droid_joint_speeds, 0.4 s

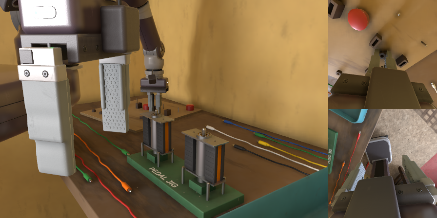R joints -15 -11 40 110 0 40 15, 331 -112 211, 0 0 -100, 0 -100 0, 94. L joints 81 52 22 71 1 35 12, 137 655 24, 1 -1 -100, 100 5 1, 16. Torso joints 760. Base. Camera 470 -338 304, -28 93 -25, 96 29 -1

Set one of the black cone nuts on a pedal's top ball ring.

[0.00, 0.00, 0.00, 0.00, 0.00, 0.00, 0.00, 0.00, -0.01, -0.10, 0.01, 0.07, 0.00, 0.02, 0.02, 1.00, 0.000, 0.000, 0.000, 0.000]
